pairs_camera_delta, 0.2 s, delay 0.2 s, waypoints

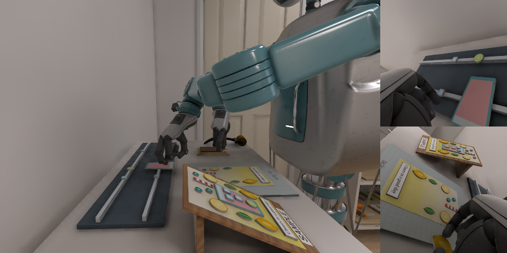R 101 81 666, 1 99 17, -38 16 -91, 10, tips 18 30 107, 18 64 108, 6 45 63. L -47 100 567, 1 99 17, 54 -15 83, 32, tips 16 -14 108, 16 -79 109, 6 -44 74. Base. Camera 234, -1 -98 -17

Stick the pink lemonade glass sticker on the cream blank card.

R: position x=+25 y=+8 z=-40 rotation rx=+0.1 ry=-10.8 rz=-1.8 grip=-10 thumb thumb_x=+0 thumb_y=+6 thumb_z=-2 index index_x=+1 index_y=-6 index_z=-2 middle middle_x=+0 middle_y=-1 middle_z=+1 | L: position x=-25 y=+0 z=+10 rotation rx=-0.2 ry=-17.6 rz=-3.1 grip=-1 thumb thumb_x=+0 thumb_y=+0 thumb_z=+0 index index_x=+0 index_y=-1 index_z=+0 middle middle_x=+0 middle_y=+0 middle_z=+0 | base forward=+0 left=+0 turn_left=+0.0
